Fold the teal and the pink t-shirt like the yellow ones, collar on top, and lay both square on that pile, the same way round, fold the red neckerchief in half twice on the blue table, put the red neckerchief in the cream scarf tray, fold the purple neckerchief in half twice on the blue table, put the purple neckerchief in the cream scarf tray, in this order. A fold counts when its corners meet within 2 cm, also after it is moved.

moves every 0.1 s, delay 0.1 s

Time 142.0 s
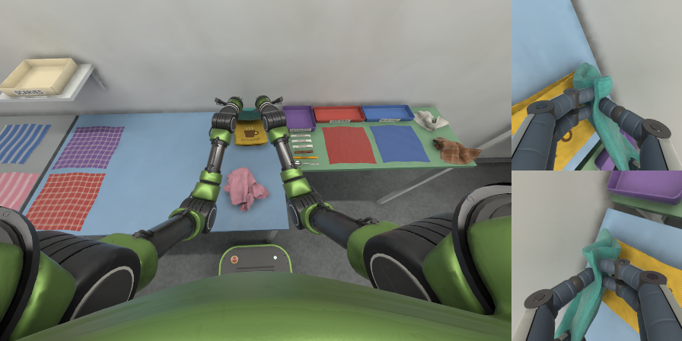C562 R509662421497572569545563437002t500491643i512510645m488510645e543649290 L477663419496572569545440566002t500510642i512491645m488491645e455649286

R501517479 L501516479
R501516481 L500516480500501501500
R501517481 L500517481
R501517482 L500517482
R501518483 L501517483
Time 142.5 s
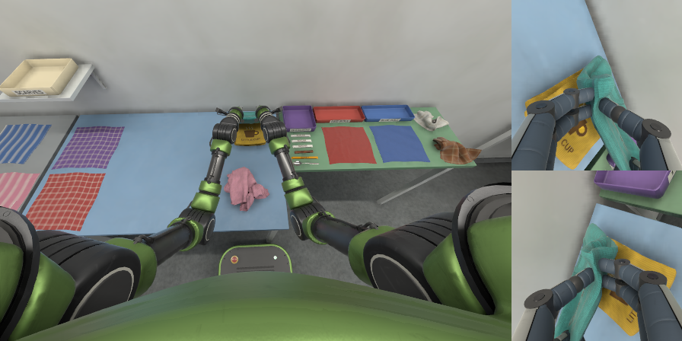C562 R510669414497572569546562437002t500491643i512510645m488510645e545652283 L478669412496572569546440566002t500510642i512491645m488491645e453652279

R501518484 L501518484
R501519485500499499500 L501519485
R501518486 L501519486500501501500
R501519486 L501519486
R501518487 L501518487
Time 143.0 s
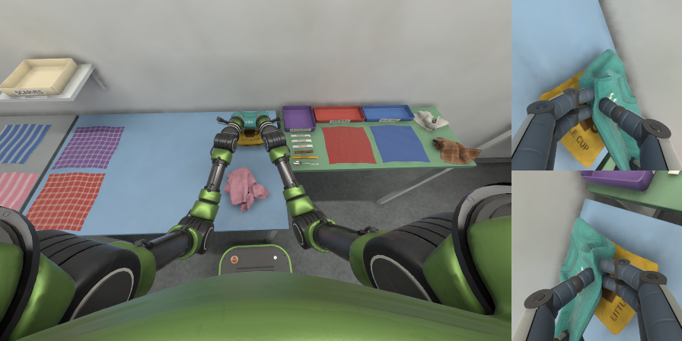C562 R510676408497572569547562437002t500491643i512510645m488510645e546655277 L478676406496572569547440565002t500510642i512491645m488491645e452655273

R501518488 L500518488
R501516489 L500516489501501501500
R501515490 L500515490
R501515491500499499500 L500515491500501501500
R501514491 L500514492
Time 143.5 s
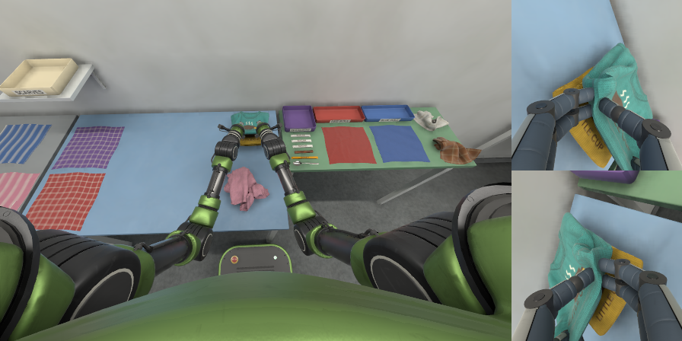C562 R510683404497572569547562437002t500491643i512510645m488510645e547656273 L478683402496572569548441565002t500510642i512491645m488491645e452656268

R501513492 L500513492500501501500
R501512493 L501512492
R501511493 L501511493
R501510494 L500510494
L500507496
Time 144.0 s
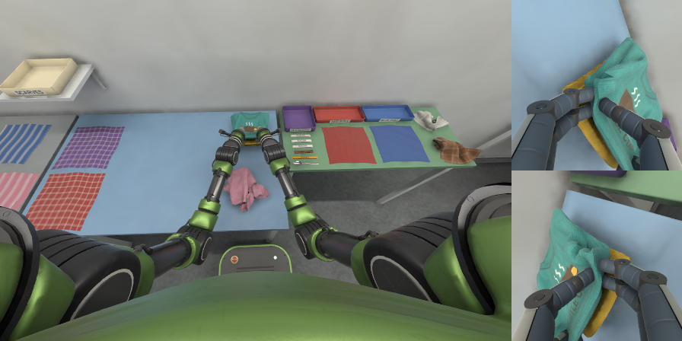C562 R511688402497572569548562438002t500491643i512510645m488510645e548657270 L479688400496572569549441564002t500510642i512491645m488491645e451657266

R500504497
hold
R500500499
hold
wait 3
R501499498 L500499498
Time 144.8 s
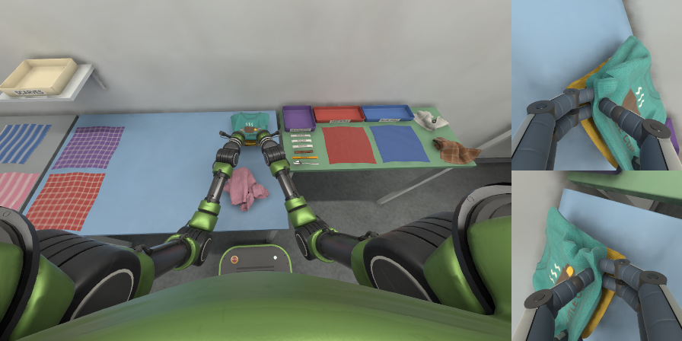C562 R511690401498572569548562438002t500491643i512510645m488510645e548657269 L479690399495572569549441564002t500510642i512490645m488491645e451657265

R501500497499499500500 L500500497499500500500
R502501495 L500501495498500500500
R502501494498500499500 L499501494
R502501494498500499500 L499501494498501500500
R501501495497500500500m500487494 L499501495498501500500t500484493
R501501495t500512495i500492497m500491497 L499501495497500500500t500489496i500508497m500508497
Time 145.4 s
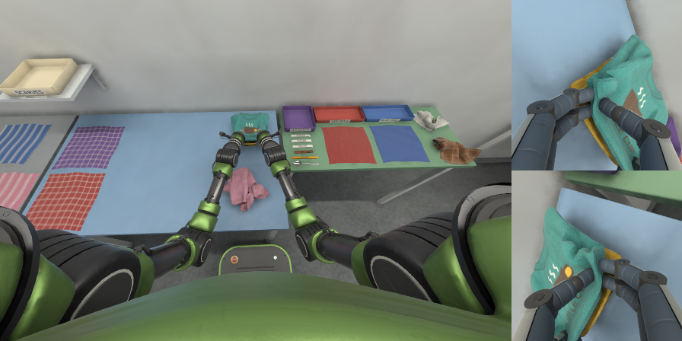C562 R511690400498573568549560437002t500491643i512510645m488510645e549657268 L479690398496573568549442565002t500510642i512490645m488491645e451657264

R502500495497500500500t500500499i500501500m500501500 L499500495497500500500t500500501i500499500m500498500
R502500494497500499500t500492502i500507502m500507502 L498500494497500500500t500508503i500493502m500492502
R503499493497500499500t500490503i500508502m500508502 L498500493497500501500t500510503i500491502m500491502
R502499493497499499500t500488502i500511501m500510501 L498499493497500500500t500511502i500489501m500489501
R502499493497499500500t500493501i500506500m500506500 L499499493496500500500t500507501i500495501m500495501
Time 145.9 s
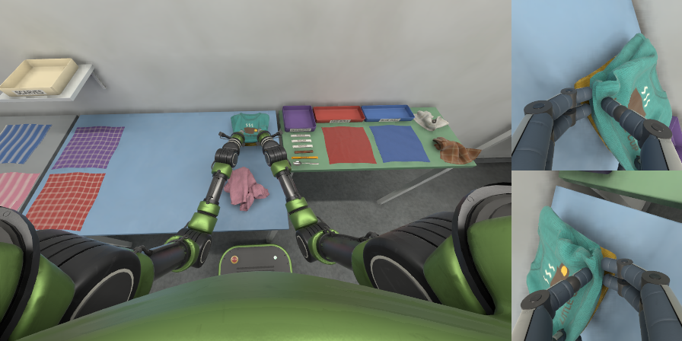C562 R512691398498576565549558435013t500485645i512515646m488515646e549657268 L478691396496576565550445567013t500516645i512485646m488485646e451657264

R501499494496499500500t500495500i500505500m500505500 L499499493t500505500i500495500m500495500
R502499494496500500500t500497500i500504500m500504500 L498499493496500500500t500503500i500497500m500497500
R502499494496500500500t500497500 L498499493496500500500t500503500i500496500m500496500
R502499493497500499500t500496500i500504500m500504500 L498498494t500503500
R502499493497500499500i500504500 L499499494497500500500t500503500i500496500m500496500
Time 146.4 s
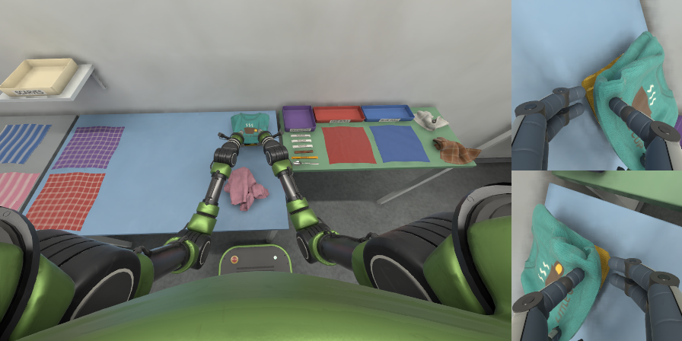C562 R512691396498579561550554432030t500476646i512523646m488523647e549658267 L477691394496579561550448570030t500524646i512477647m488477647e450658263

R501499493497500499500t500497500i500504500m500504500 L499499494497500500500t500503500
R501499494497499500500t500497500i500503500 L499499494497500500500t500503500i500496500m500496500
R501499494497499500500 L499499494497500500500
R502497492497499500500 L499498491497500500500
R502496489 L499496489
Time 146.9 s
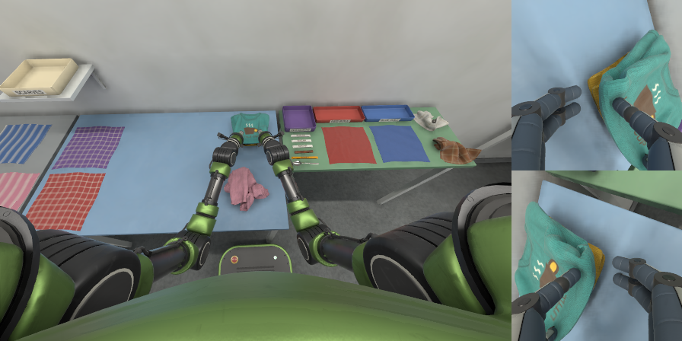C562 R513691393498581558550551430039t500471646i512527646m488527647e550658266 L477691392496581558550451572039t500528646i512473647m488473647e450658262

R502494487498500499500 L499494486497500500500
R502493486498500499500 L499492486
R503491487497499499500 L498491487497500500500
R503490489497499499500 L497490488497500500500
R505488491496498499500 L496489491496501500500
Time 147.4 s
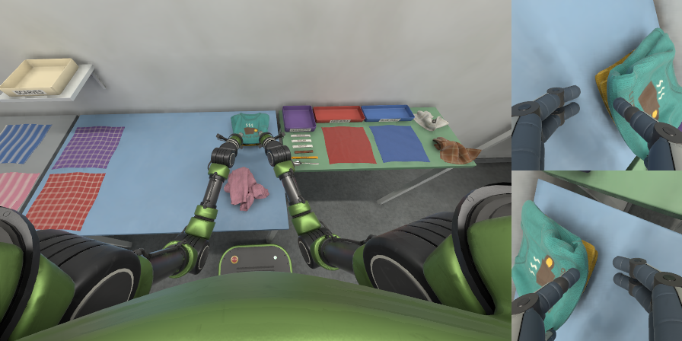C562 R514689389498583556551548429040t500471646i512528646m488528647e551658264 L477689387496583555550454573040t500529646i512472647m488472647e449658260

R505487494496498498500 L495487493496501500500
R507485497496497498500 L493486497496502501500
R508484501496496498500 L492484500495503501500
R510482506495495497500 L489483505495505502500
R511481511494494496500 L487481509494506502500
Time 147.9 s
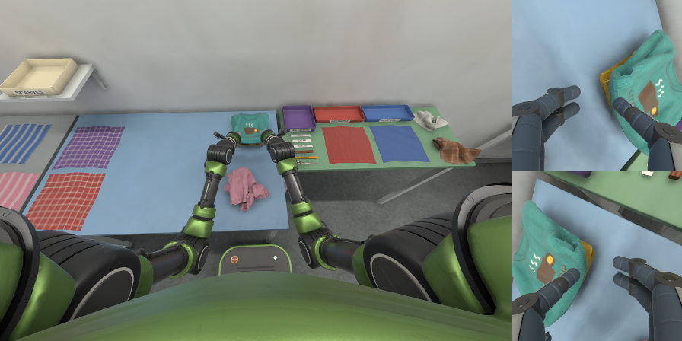C562 R516684387498586551554544428040t500471646i512528646m488528647e551658264 L474685385496586551551458575040t500529646i512472647m488472647e449658260

R514480516494493496500 L485480514494507503500
R515480520494492496500 L483479518493507503500
R517480524494491496500 L481479522493507504500
R517479527494491495500 L480478525494507504500
R518479528494492496500 L480479527494507503500
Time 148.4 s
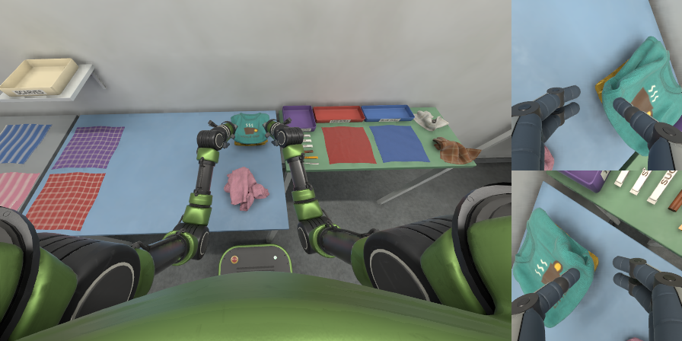C562 R521677393498590544563535431040t500471646i512528646m488528647e550656274 L469677390497590544559466573040t500529646i512472647m488472647e449656270

R517480529495493496500 L479480527495506503500
R516481528495494497500 L480481527495505502500
R515483526496495497500 L482483524496505502500
R511487518497496498500 L488487517
R506492510
